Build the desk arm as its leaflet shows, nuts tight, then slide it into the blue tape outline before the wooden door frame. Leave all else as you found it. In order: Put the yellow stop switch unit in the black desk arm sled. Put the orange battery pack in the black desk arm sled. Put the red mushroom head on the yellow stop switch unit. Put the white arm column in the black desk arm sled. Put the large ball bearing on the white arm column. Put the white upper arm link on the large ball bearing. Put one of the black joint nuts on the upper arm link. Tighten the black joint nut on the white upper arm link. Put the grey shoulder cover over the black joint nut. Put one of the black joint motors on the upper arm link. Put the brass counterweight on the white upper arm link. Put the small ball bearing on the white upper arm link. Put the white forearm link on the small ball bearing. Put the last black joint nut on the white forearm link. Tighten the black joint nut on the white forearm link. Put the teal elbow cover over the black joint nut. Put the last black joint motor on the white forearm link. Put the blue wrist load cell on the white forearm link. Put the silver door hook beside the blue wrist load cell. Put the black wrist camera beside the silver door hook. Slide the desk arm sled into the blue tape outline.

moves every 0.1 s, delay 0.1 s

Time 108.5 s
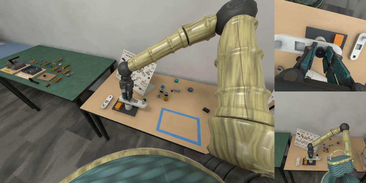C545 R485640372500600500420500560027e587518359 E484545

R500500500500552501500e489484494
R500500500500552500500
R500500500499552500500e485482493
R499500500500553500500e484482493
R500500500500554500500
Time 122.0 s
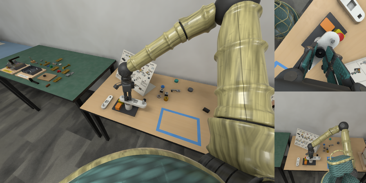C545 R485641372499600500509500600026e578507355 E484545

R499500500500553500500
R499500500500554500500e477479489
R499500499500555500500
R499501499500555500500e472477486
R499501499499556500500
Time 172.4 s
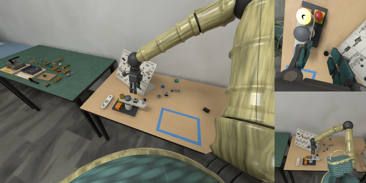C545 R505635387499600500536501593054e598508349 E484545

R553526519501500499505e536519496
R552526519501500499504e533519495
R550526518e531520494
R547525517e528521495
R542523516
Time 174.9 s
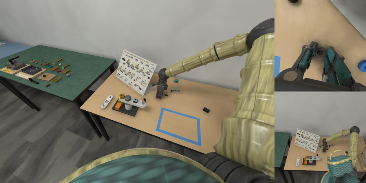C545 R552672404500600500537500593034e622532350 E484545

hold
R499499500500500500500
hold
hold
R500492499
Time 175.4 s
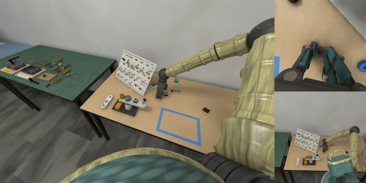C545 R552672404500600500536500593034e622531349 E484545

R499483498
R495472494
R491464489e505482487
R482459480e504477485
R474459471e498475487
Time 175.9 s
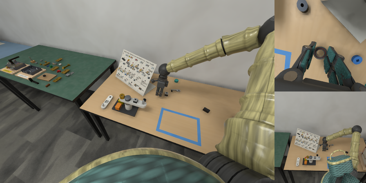C545 R548656399500600501536499593034e624523343 E484545

R468462466e492474490
R465465463e489475491
R464467461e486475492
R465467461e485475492
R467469464e485477493
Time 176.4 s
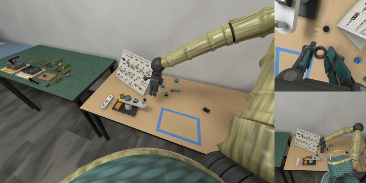C545 R530636380500600501536499593034e618508338 E484545

R470472467e485479493
R474478471e486483495
R476483475e486486497
R479494478e484490502
R482503481e483494505
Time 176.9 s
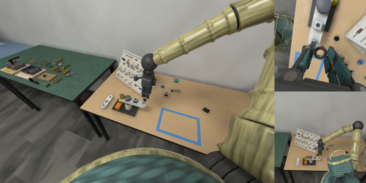C545 R516626365500600501536499593034e610498336 E484545

R489510488e487499507
R495511495e493503507
R499507499
hold
hold
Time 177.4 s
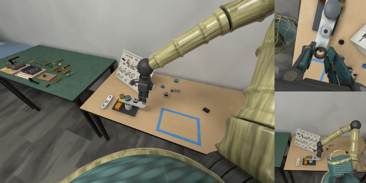C545 R513630361500600500536500593034e606498338 E484545

hold
R500500500
hold
R500500501
hold
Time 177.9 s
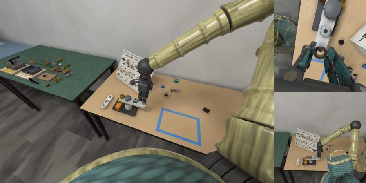C545 R513630362500600500536500593034e606498338 E484545

hold
hold
R500501499
R501503499
R501504499
R500505499
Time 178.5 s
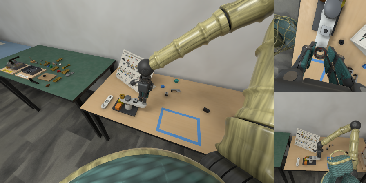C545 R514631362500600500536500593034e606499338 E484545

R500505500
R500505500
R500506500
R499506499
R499505500
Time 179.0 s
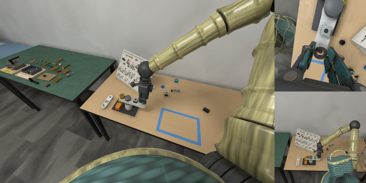C545 R514634361500600500536500593034e604499340 E484545

R499505500
R500505500
R500505500
R500505499
R499505499
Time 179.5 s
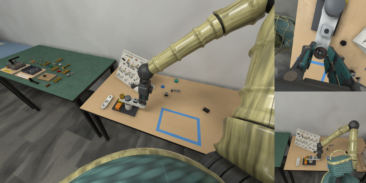C545 R514637362500600500536500593034e603500341 E484545

R499505500e500505504
R500505500
R500505500
R500505500
R499505500
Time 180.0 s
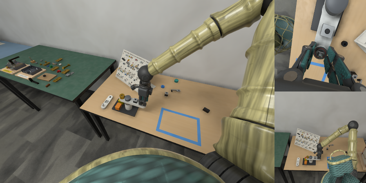C545 R514640362500600500536500593034e602502343 E484545

R499505500
R500505500
R500505500
R500503499
hold
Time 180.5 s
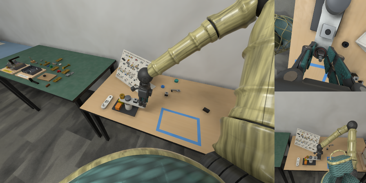C545 R514643362500600501536499593034e600503345 E484545

hold
R500501500499500500514
hold
hold
hold
hold
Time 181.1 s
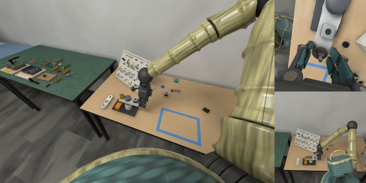C545 R514643362500600500536500593048e601503345 E484545

hold
hold
hold
R499499499
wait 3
R499492500
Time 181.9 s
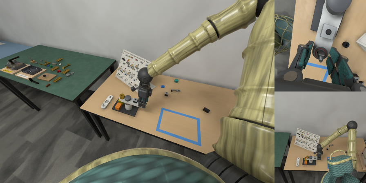C545 R514643361500600500536500593048e601503345 E484545

R497484501500502500505
R487476506500508500500e496490494
R476473512500515500503e484488497
R465480518500521500500e468487503
R456489523500526500500e454490510
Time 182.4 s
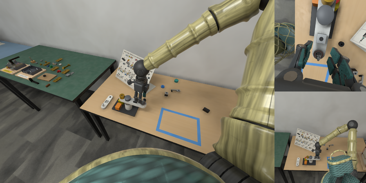C545 R504632367500600500555500583052e594497343 E484545

R450494526500531500503e445493513
R447496528500533500506
R446497528500533501500
R445500528500534501500e441501508
R446508528500534501500e440507510
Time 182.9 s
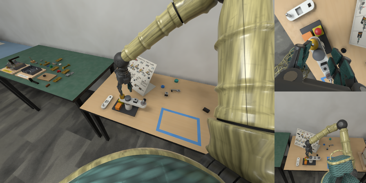C545 R475630382501600499593500536058e562495349 E484545

R448517528501533501504e439513510
R453529526501530500500
R458538523500526501500
R465544520501522501500
R472545516501518501500e458532511
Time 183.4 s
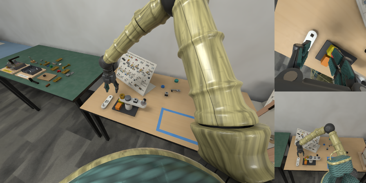C545 R450647395501600499598499482062e529507355 E484545

R479540512501514501500e470529510
R487533509501510501505e477523507
R493525505501505501500e485517505
R497517502501502500500e492511503
R500508501501501500497
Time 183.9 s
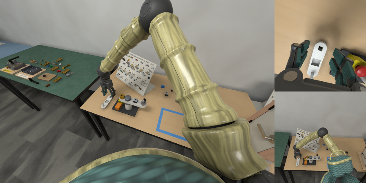C545 R443663399500600499594499466067e518519359 E484545

R500502500
hold
hold
hold
hold
R501508501
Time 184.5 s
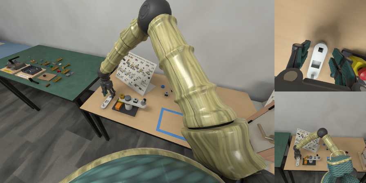C545 R443664399500600500594500466064e518520358 E484545

R502516501500499500500
R501518501
R500515500
R500508499
hold
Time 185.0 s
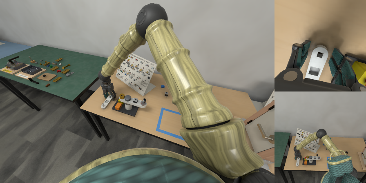C545 R443671399500600500594500467064e515524360 E484545

hold
R500500500500500500487
hold
hold
hold
R500500500500500500481
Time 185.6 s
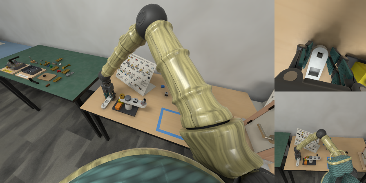C545 R443671399500600500594500467051e515524360 E484545

hold
hold
hold
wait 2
R501492499
R503483498500499500500
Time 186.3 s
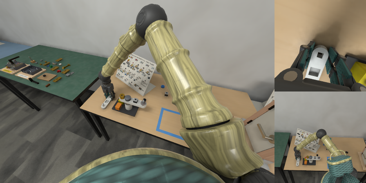C545 R443671399500600500594500467041e516523360 E484545

R507472496500496500500e517481496
R512462493500492500500e526475495
R518454490500488500500
R523449487500485500500
R527447485499483500500e545465487
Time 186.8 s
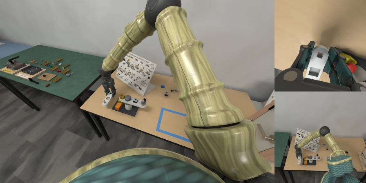C545 R450652395499600501598501481041e530507355 E484545

R531449483499481499500e551470488
R537456481499477499500e556475488
R544464477499473499500e559480488
R548474474499470499500e562486489
R550483473500468499500e562493489
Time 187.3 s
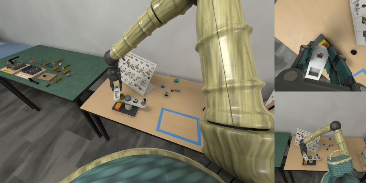C545 R470628385499600501597501524041e561494348 E484545

R552492473500467499500e562499490
R552497473499467499500e561504490
R548499474499470499500e556506490
R542500477500474499500e549507489
R535500481500477498500e541508490
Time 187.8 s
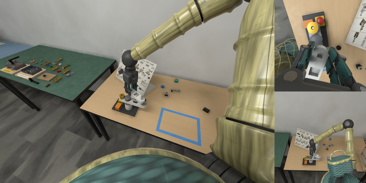C545 R497625371499600501567500575041e593495342 E484545

R530502484499480498500
R528505485499482499500
R525509486500485500500
R517511491500490499500
R507510496500495499500
